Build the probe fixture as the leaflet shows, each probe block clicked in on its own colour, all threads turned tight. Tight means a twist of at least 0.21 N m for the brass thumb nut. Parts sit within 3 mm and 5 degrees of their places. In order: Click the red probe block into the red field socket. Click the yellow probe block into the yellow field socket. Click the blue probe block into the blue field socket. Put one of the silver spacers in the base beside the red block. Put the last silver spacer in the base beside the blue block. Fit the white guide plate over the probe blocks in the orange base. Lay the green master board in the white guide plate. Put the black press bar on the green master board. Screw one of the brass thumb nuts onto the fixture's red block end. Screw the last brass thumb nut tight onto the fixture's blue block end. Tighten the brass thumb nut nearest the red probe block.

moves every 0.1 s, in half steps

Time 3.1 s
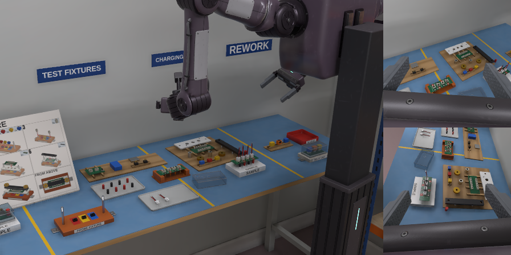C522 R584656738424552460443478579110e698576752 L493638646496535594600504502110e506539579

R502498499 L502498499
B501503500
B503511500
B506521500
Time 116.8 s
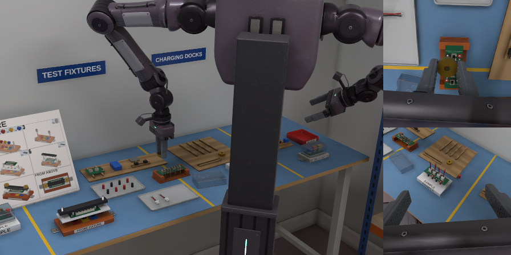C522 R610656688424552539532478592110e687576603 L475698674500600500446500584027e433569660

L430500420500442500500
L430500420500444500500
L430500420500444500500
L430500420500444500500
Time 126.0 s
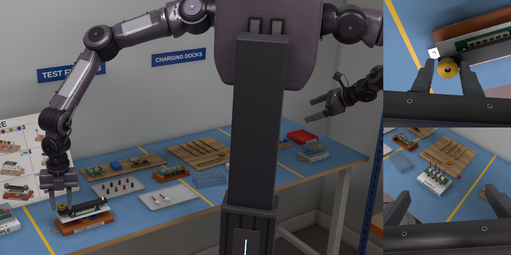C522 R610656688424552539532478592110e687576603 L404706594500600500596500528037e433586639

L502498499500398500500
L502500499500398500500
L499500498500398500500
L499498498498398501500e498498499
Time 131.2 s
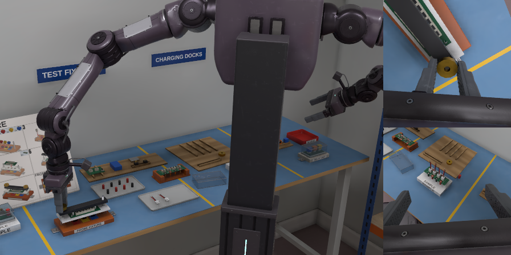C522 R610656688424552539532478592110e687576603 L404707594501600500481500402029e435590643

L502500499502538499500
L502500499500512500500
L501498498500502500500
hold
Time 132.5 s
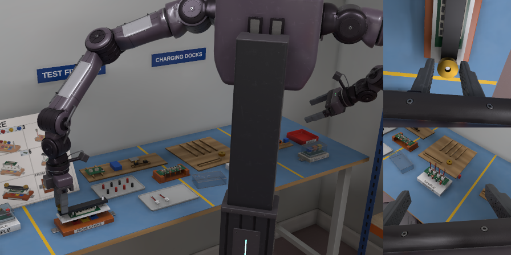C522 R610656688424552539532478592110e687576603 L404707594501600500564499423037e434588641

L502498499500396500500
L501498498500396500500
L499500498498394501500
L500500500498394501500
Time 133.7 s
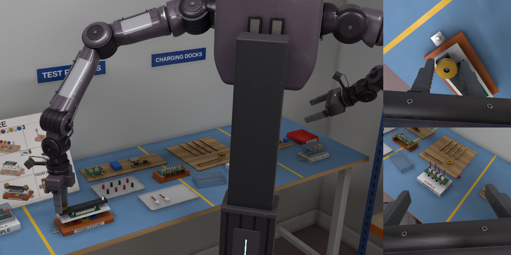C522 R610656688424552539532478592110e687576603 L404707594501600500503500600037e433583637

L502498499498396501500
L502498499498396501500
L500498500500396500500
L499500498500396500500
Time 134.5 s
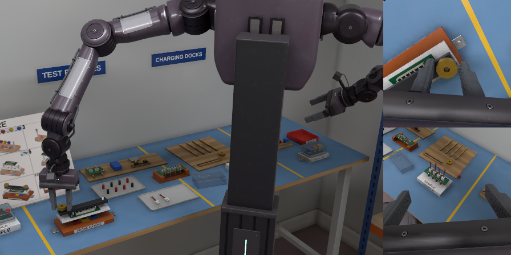C522 R610656688424552539532478592110e687576603 L404707595500600500400500498037e432581635

L501498498498396501500e498498501
L501498498500396500500
L500500500500400500482
L501500498500424500500
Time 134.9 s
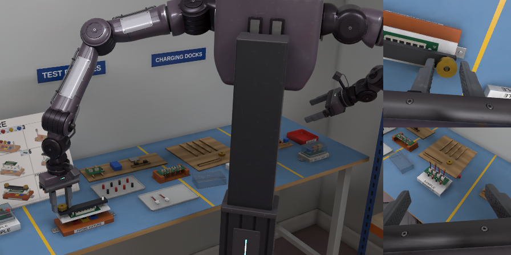C522 R610656688424552539532478592110e687576603 L404707594500600500431500428037e432580634

L502500499500452500500
L501498498500488500500
L502498499500524500500
L502498499500562500500
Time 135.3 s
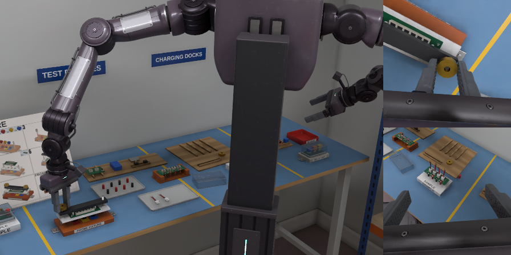C522 R610656688424552539532478592110e687576603 L404707594500600500440500420028e432579633

L499498498500592500500
L499500498500604500500
L499500498500604500500e503510512
L499500498502604499500
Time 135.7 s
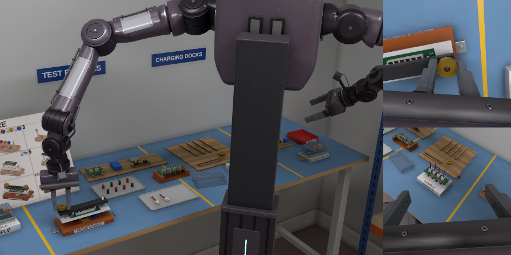C522 R610656688424552539532478592110e687576603 L405707595500600500402500482028e432581635

L499500498502606499500
L499500498500606500500
L499500498500604500500
L499500498500604500500
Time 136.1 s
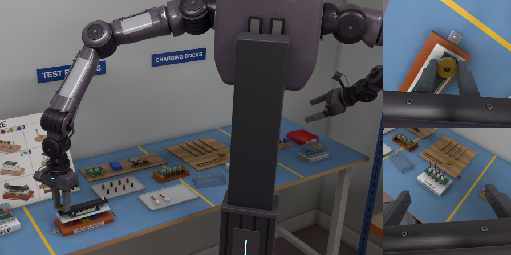C522 R610656688424552539532478592110e687576603 L405707594501600500419501558028e433582636

L499500498500606500500
L500500500502606499500
L500500500502604499500
L500500500502604499500
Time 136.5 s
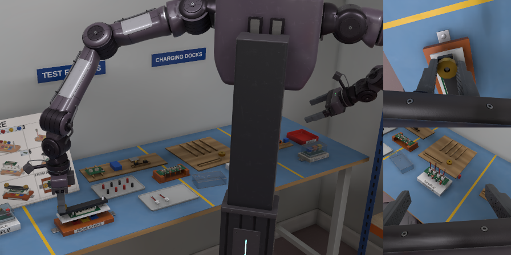C522 R610656688424552539532478592110e687576603 L404707594501600500486501599027e433584638

L500500500502606499500e505512511
L500500500502606499500
L502500499502604499500
L502500499502606499500
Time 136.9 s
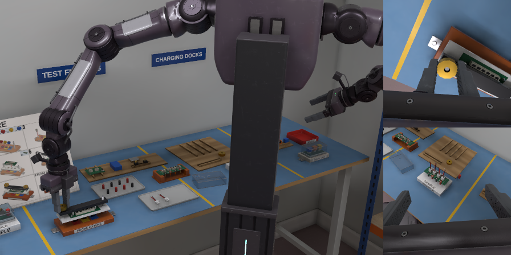C522 R610656688424552539532478592110e687576603 L404707594500600499562500579027e434586640

L500500500502604499500
L500500500502604499500
L499500498501606498500
L499500498501606498500
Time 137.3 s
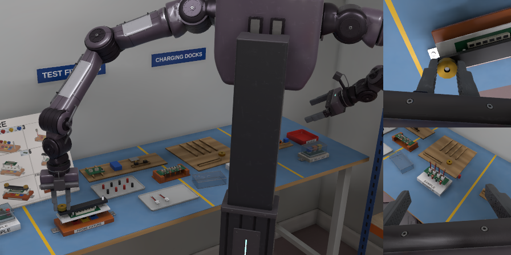C522 R610656688424552539532478592110e687576603 L405707594500600499600500510027e434587641

L499500498501604498500
L499500498501604498500
L499500498502606499500
L499500498502606499500
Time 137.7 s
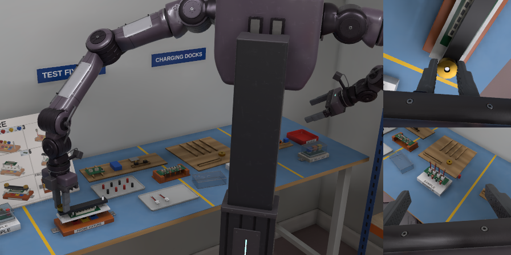C522 R610656688424552539532478592110e687576603 L405707594500600500576500435027e435589642

L499500498500604500500
L499500498500604500500e501500502
L500500500500602500510
L498500501500588500500
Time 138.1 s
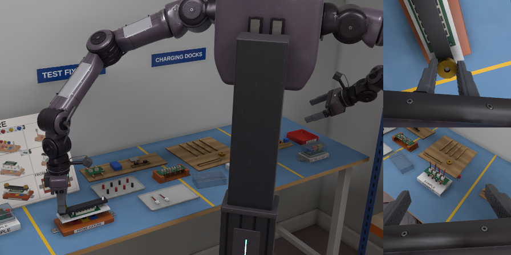C522 R610656688424552539532478592110e687576603 L405707594500600500506500400027e435590642

L498500501502568499500
L498500501500538500500
L501500498500514500500
L501498498500502500500
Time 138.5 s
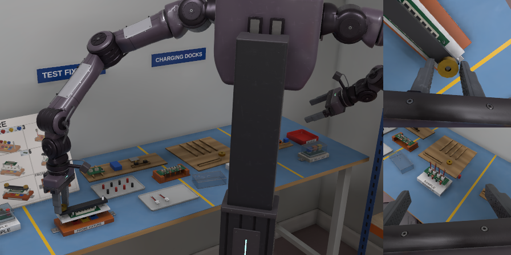C522 R610656688424552539532478592110e687576603 L404707595500600500473500404037e436591643

hold
hold
hold
L502500499500472500500
L502500499500442500500
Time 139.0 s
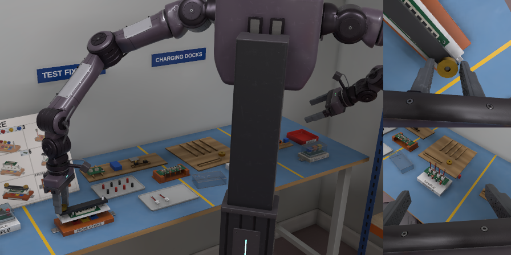C522 R610656688424552539532478592110e687576603 L404707595500600500482500402037e435591643

L499498498500418500500
L501498498500402500500
L501498498500396500500
L502500499500396500500
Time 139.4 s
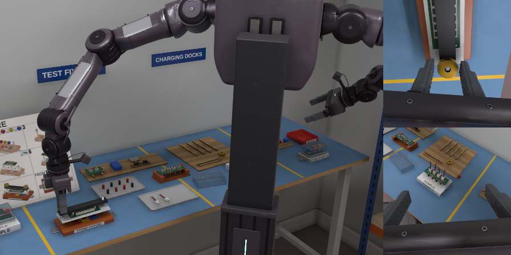C522 R610656688424552539532478592110e687576603 L404707594501600500550500414037e435589641

L502500499498396501500
L500498500500394500500
L499498498500396500500
L501500498500396500500
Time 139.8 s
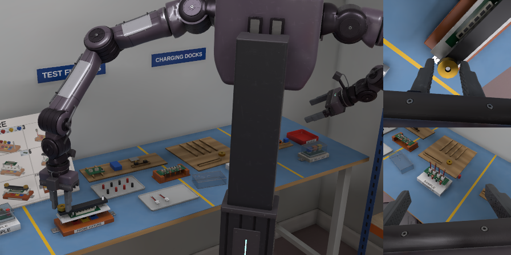C522 R610656688424552539532478592110e687576603 L404707594501600500597499476037e434586639

L501500498500394500500
L501498498498396501500e498496501
L500498500498396501500
L501500502500396500500
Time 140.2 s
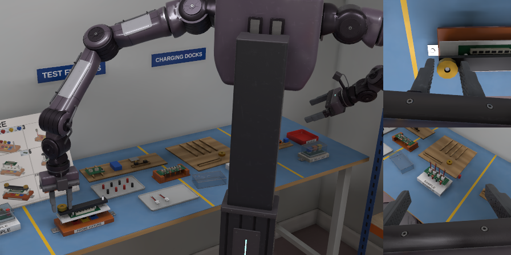C522 R610656688424552539532478592110e687576603 L404707595501600500584500554037e433585639

L501498498500394500500
L501498498498394501500
L501498498498396501500
L502500499500396500500
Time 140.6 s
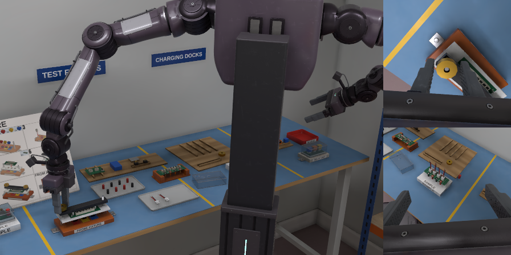C522 R610656688424552539532478592110e687576603 L404707594501600500520500598037e433583637

L501500498500396500500
L499498498498396501500
L500498500498394501500
L500500500501394502500
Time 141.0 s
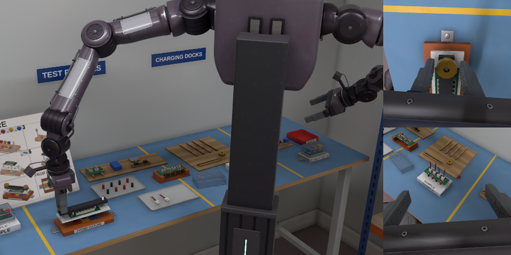C522 R610656688424552539532478592110e687576603 L404707594501600500443501582037e432581635

L502500499500394500500
L501498498500396500500e499498498
L501498498498396501500
L502500499498394501500e499502502
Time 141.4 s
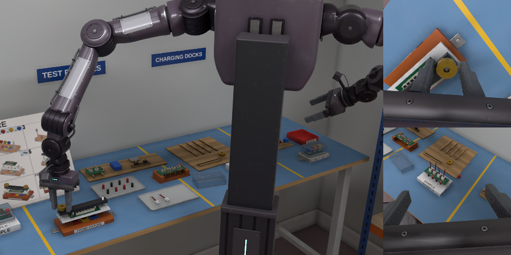C522 R610656688424552539532478592110e687576603 L404707594501600500401501515037e432580634

L500498500500396500500
L501500502500396500500e500502500
L501498498500394500500
L500500500500398500482
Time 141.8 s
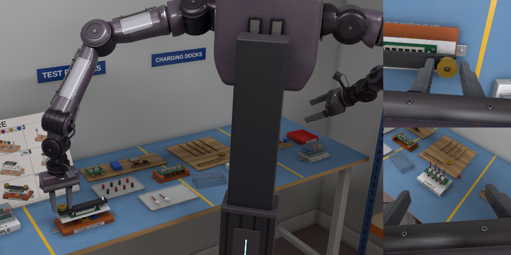C522 R610656688424552539532478592110e687576603 L404707595501600500421501439037e432580634

L501498496498424501500
L502498499500454500500
L502500499500490500500
L500500500500524500500
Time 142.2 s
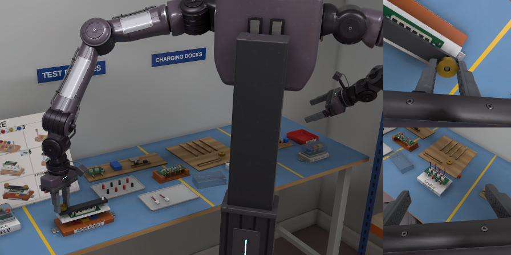C522 R610656688424552539532478592110e687576603 L404707594501600500448500415029e432579634

L502500499502560499500
L502500499502590499500
L501500498500604500500
L499500498500606500500
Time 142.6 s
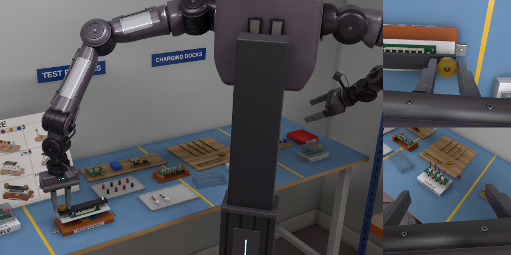C522 R610656688424552539532478592110e687576603 L404707595500600500408500460029e432580635

L499500498502606499500
L499500498502606499500
L499500498500606500500
L499500498500606500500e503512512
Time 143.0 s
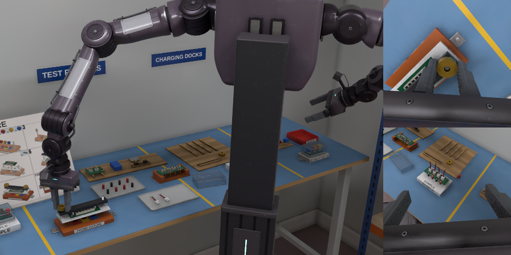C522 R610656688424552539532478592110e687576603 L405707595500600500408500539029e432582636

L499500498500606500500
L499500498500606500500
L499500498500604500500
L499500498500606500500
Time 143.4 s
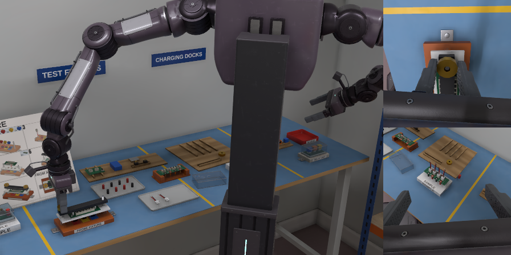C522 R610656688424552539532478592110e687576603 L405707594500600500464500593029e433584638

L498500499502606499500
L498500499502606499500
L498500501500606500500
L498500501502606499500
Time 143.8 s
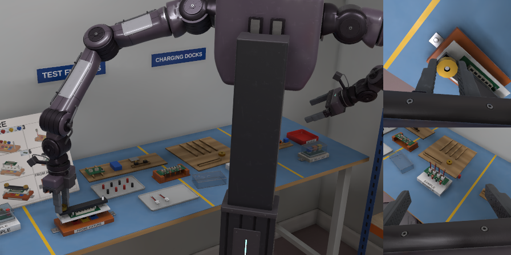C522 R610656688424552539532478592110e687576603 L405707594501600499544500590029e433585639

L498500501502606499500
L498500501502604499500e505514509
L498500501502606499500
L500500500502606499500
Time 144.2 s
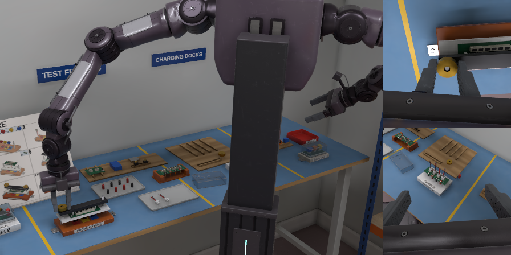C522 R610656688424552539532478592110e687576603 L405707594500600499595500530029e434588641

L500500500502606499500
L500500500502606499500
L501500502501606498500
L501500502501606498500
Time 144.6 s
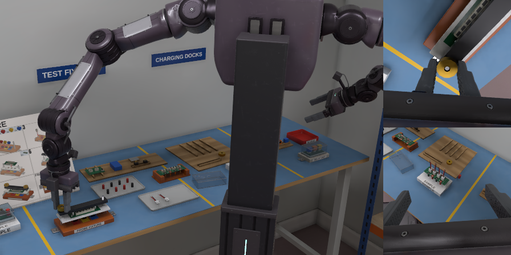C522 R610656688424552539532478592110e687576603 L404707594500600500588500452029e435589642

L500500500501604498500
L500500500502604499500e504502501
L500500500500606500500
L500500500500604500510
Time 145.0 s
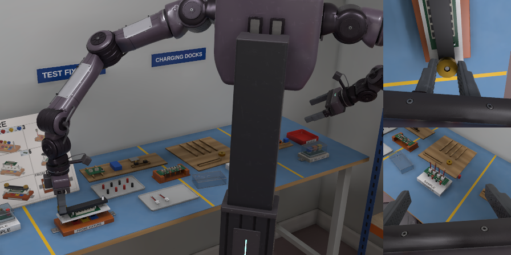C522 R610656688424552539532478592110e687576603 L404707594500600500526500403029e435591642

L502500499500588500508
L502500499500568500500
L502500499502538499500
L502500499500512500500
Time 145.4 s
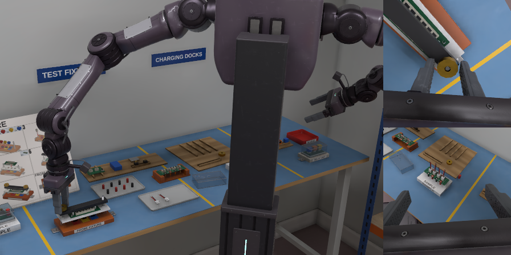C522 R610656688424552539532478592110e687576603 L404707595501600500475500403037e436592643

hold
hold
hold
L499498498
hold
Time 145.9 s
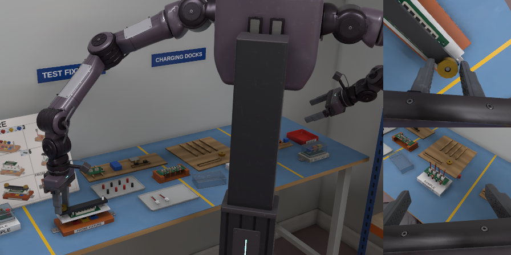C522 R610656688424552539532478592110e687576603 L404707594500600499474500403037e436592643

hold
hold
L502478499
L507456504500500500505
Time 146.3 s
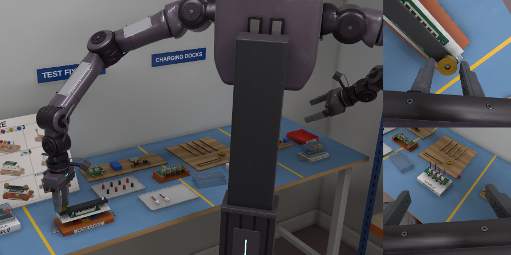C522 R610656688424552539532478592110e687576603 L404704595500600499474499403037e435591644

L529456529500494500500
L558472558502486499500
L573486573502470499500
L577494576500456500500
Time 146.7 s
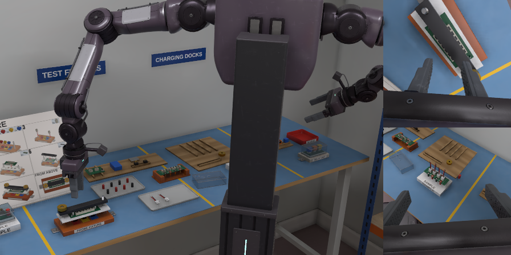C522 R610656688424552539532478592110e687576603 L417699608500600500491500400042e432575653

L579498575499446498500
L577500576499440498500
L575500574500436500500
L575500574500434500500
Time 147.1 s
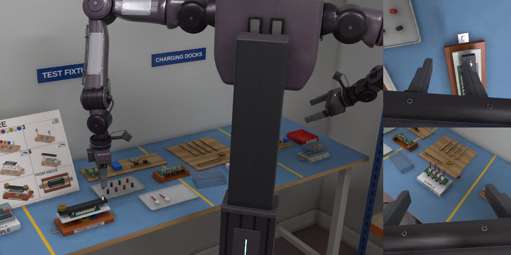C522 R610656688424552539532478592110e687576603 L434699625500600500537500407042e431562655

L575500574500436500500
L576498576500436500500
L576498576500436500500
L575500574502436499500
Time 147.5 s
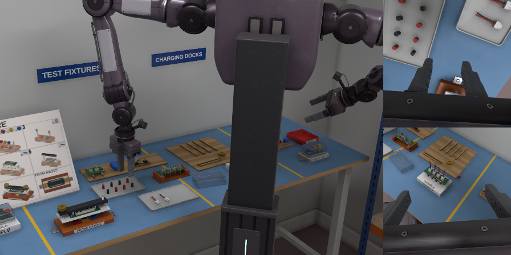C522 R610656688424552539532478592110e687576603 L451699643500600500577500436042e431557655

L575500574502442499500
L577500574499446498500
L576500576499446498500
L574502577500446500500
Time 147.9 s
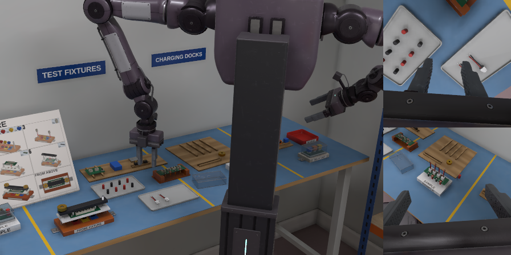C522 R610656688424552539532478592110e687576603 L468699660501600500596500473042e431560656

L575502574500440500500
L574504573500434500500
L569506568500430500500
L561506562500430500500
